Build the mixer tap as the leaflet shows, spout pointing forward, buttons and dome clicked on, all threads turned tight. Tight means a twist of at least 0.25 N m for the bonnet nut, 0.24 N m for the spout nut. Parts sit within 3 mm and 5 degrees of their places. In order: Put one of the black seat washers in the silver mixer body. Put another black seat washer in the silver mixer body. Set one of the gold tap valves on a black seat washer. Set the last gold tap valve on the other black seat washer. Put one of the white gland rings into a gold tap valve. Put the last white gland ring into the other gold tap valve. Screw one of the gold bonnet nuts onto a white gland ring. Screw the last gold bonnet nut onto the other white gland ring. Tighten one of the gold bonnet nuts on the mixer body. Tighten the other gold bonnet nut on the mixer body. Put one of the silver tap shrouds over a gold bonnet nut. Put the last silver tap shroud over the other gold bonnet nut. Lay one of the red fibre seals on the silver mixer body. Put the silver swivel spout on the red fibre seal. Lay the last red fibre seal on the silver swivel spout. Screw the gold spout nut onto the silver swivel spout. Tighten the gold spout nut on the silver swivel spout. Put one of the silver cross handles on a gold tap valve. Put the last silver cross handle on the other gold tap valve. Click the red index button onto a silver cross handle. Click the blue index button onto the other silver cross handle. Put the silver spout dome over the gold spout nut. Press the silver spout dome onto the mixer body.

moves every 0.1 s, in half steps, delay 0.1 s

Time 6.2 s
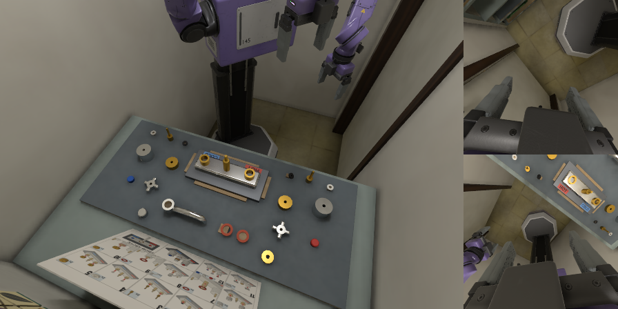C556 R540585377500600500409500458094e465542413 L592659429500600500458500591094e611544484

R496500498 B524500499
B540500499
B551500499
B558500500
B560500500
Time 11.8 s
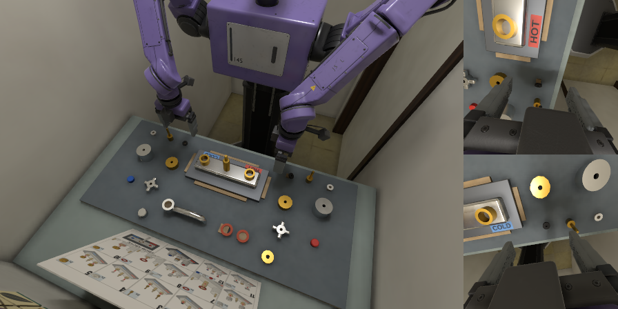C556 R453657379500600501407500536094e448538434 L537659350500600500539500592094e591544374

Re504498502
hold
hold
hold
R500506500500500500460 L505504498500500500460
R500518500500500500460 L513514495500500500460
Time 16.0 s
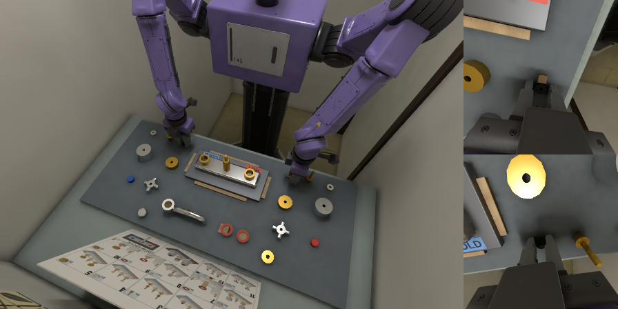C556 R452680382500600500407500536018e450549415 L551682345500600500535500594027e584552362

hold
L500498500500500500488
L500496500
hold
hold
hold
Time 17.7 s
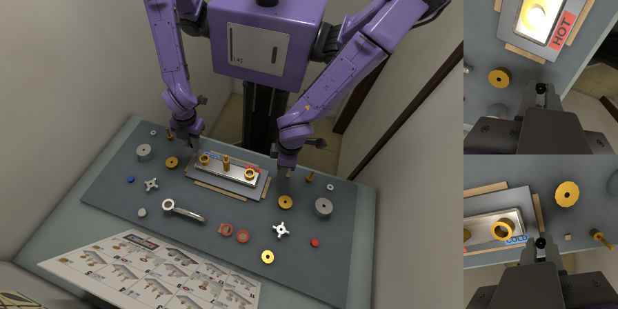C556 R466663364500600501407500536018e458545418 L533666343501600500507500600018e578546369

R544474449 L399466491500456500500e430500511
R529484465 L410472491500460500500
R515492480 L431480494500470500500
L451488496499480502500
L474494499499490502500
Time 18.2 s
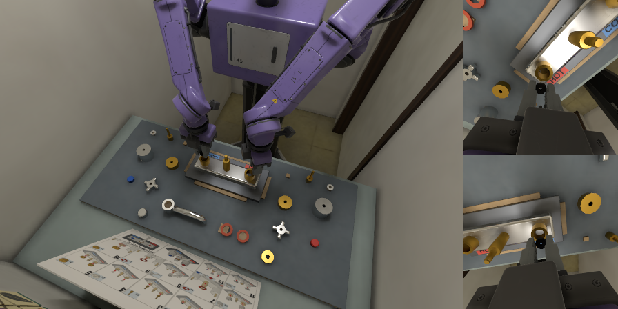C556 R474659355500600500407500536018e461547415 L514659341501600500478500598018e566546371

hold
hold
hold
hold
R498508499 L501508498
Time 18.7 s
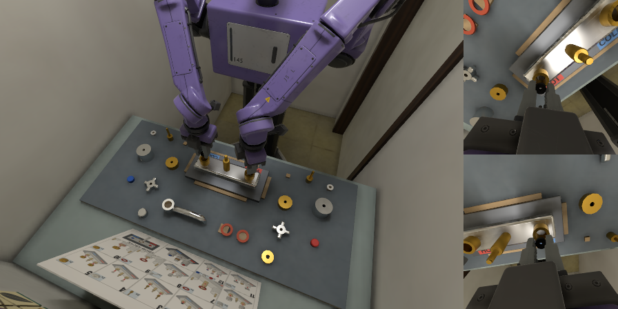C556 R474659355500600500407500536018e461547415 L512659341500600500476500597018e565546371

R500518500 L503518499
R500528500 L502528501
R500534500 L502534501
R498530499 L500532500
R497522501 L500524500
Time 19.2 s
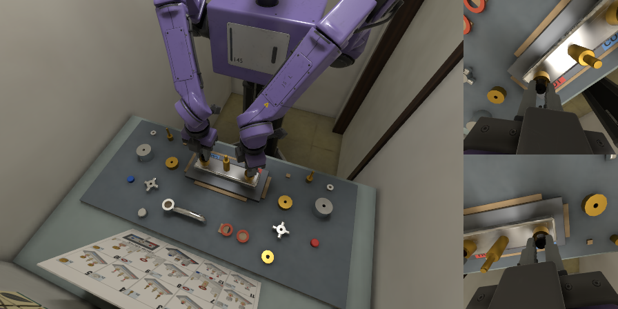C556 R474664355500600500407500536018e461549412 L512664341500600500476500597018e563549369

R499512502
hold
hold
hold
hold
L497500501
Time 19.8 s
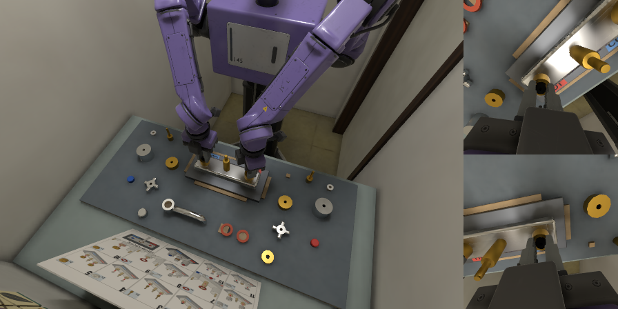C556 R474666355500600500407500536018e462550411 L512666341500600500476500597018e562549369

hold
hold
hold
L500502500
hold
hold
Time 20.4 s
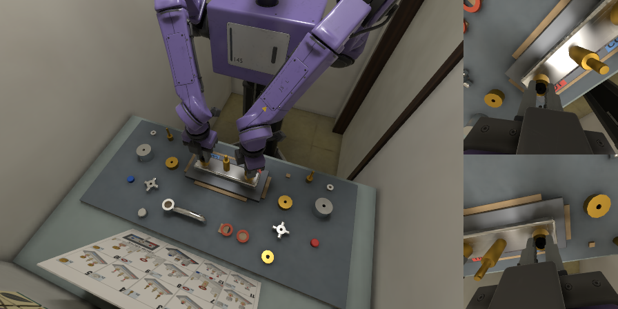C556 R474666355500600500407500536018e462550411 L512666341500600500476500597018e561549369

hold
R500500500500500500511 L500500500500500500511
hold
hold
hold
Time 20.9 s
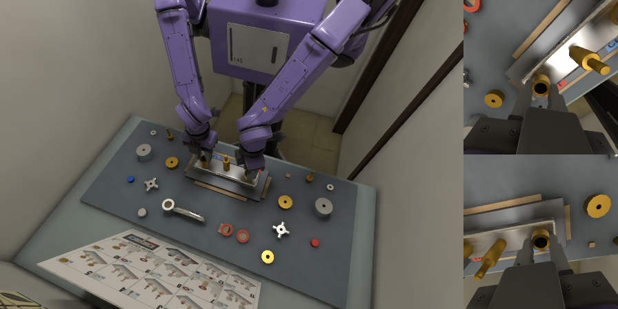C556 R474666355500600500407500536029e462550411 L512666341500600500476500597029e561549369

R500498500 L499498502
R500488500 L501488503
R497476503500500500497 L504474502500498500497
R483466514 L517462501500490500500
R466462533 L534458502500480500500
R438470556 L556466501500470500500
R419482574e447466562 L574476502500460500500
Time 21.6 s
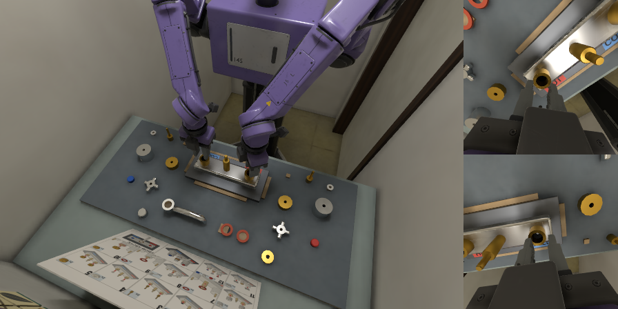C556 R471660358500600500407500536026e458545418 L515660341500600500469500595026e567545373

R403494586e441470564 L584488502500454500500
R399504591e441476564 L589496502500452500500
R398512593e445482561 L589502502500452500500
R404516589e449488556 L591506501501452498500
R414516580e457492549 L591508501501452498500
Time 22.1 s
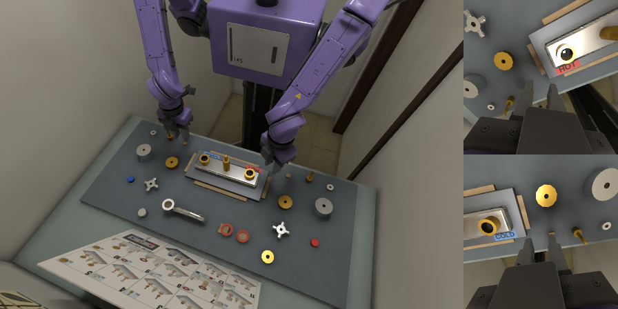C556 R451660376501600500407501536026e446540431 L532658341499600500440500580026e575540379

R427516566e465496539 L591510501501452498500
R446512548e475498526 L589512502500452500500
R464508532e484500517 L589514502500452500500
R479504517 L587516501500452500500
L582516501501456498500
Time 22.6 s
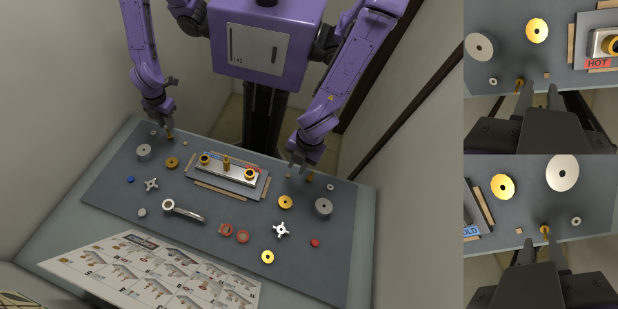C556 R438663388501600500407501536026e440540437 L551661342499600500416499554026e581538382

L565512500501464498500
L546508500501476498500
L524504500
L511502500498494499500
hold
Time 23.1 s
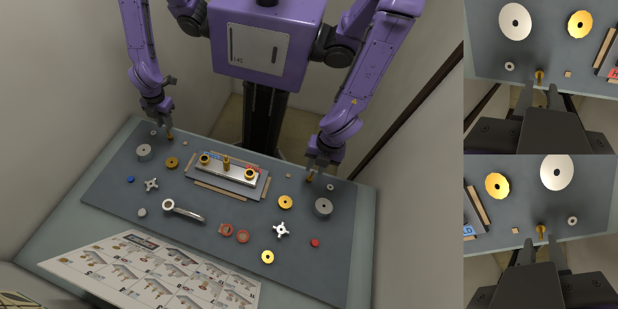C556 R437663388500600500407500536026e440540437 L563663342499600500407499536026e583538383

hold
hold
R502508501 L500510500
R502520501 L500520500
R502538501 L500536500
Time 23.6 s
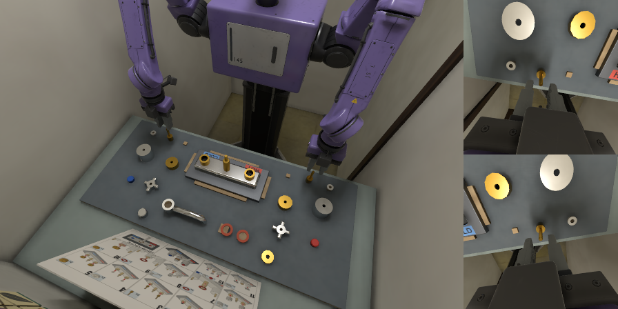C556 R438663388500600500407500536026e440540436 L563664342500600500406500535026e582538382

R500548500 L500546500
R500544500 L500546500
R500534500 L498534499
R500518500 L500518500
L499508502500500500500
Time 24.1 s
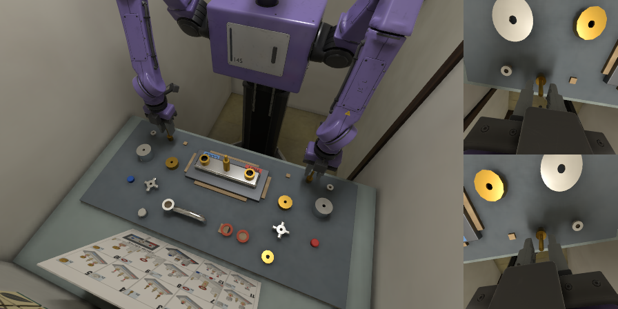C556 R438672388500600501407500536026e440544429 L563672342500600500406500535026e579542375

hold
R500500500499500502474 L500500500500500500474
hold
hold
hold
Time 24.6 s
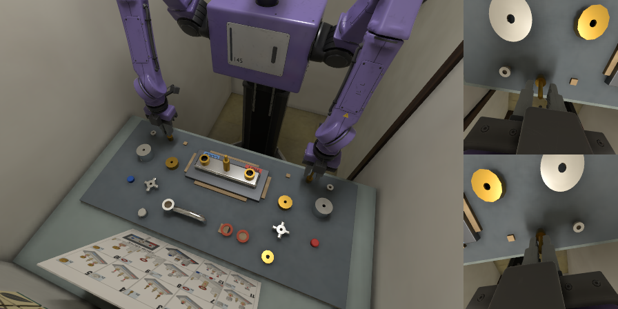C556 R438672388499600500407499536007e440543428 L563672342500600500406500535026e579542375

hold
hold
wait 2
R500490500 L499490502
R500478500 L497478501
R510462493 L487460501
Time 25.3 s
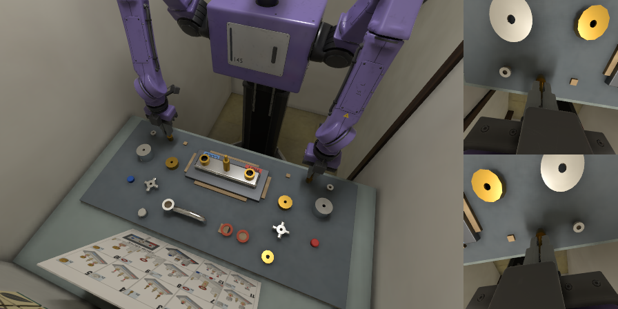C556 R438672388499600500407499536007e441543429 L563672342500600500406500535007e579541376

R520450485 L471448501
R541444466 L443442501
R559444445 L418442499
R576450431 L394450497
R585456421 L383456497
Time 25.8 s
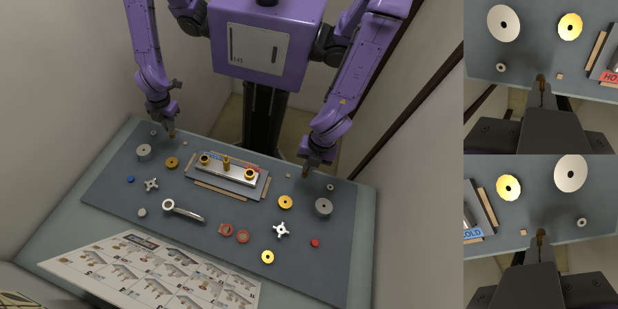C556 R445661382499600500407499536007e446539432 L553661342500600499406500535007e576537384

R590462419 L376464498
R590466419e535510461 L374468499
R589470421e533514460 L376472500e448512495
R585476426499500497500e534516458 L380476500e449516493
R575480435 L395482500
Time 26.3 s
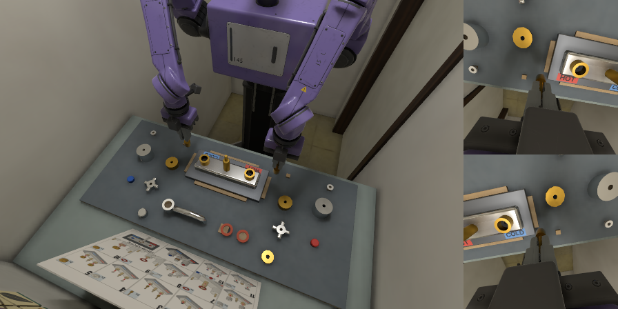C556 R463654365499600500407499536007e455541424 L527654341500600500406501535007e564538385

R564486445 L413486499
R546488461 L439490499
R529492473 L459492499
hold
R507498494 L491498500
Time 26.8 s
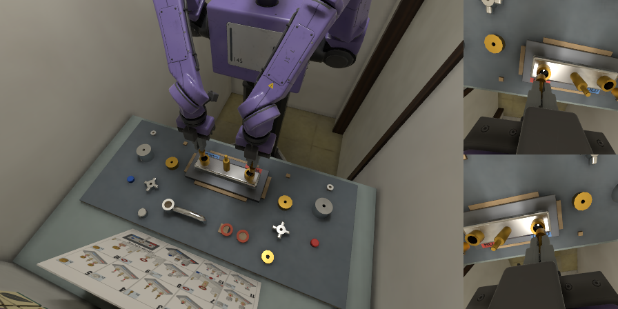C556 R474651356500600500407500536007e460544419 L512651341500600500406500535007e558541385

hold
hold
hold
hold
R497510501 L500508500
R497518501 L500518500
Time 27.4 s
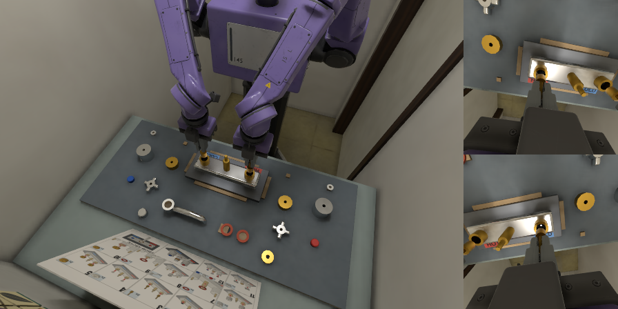C556 R474651355500600500407500536007e460544419 L511651341500600500406500535007e557541384

R497526501 L500526500
R500526500 L500526500
R500526500 L500526500
R500526500 L500526500
R500526500 L502526501
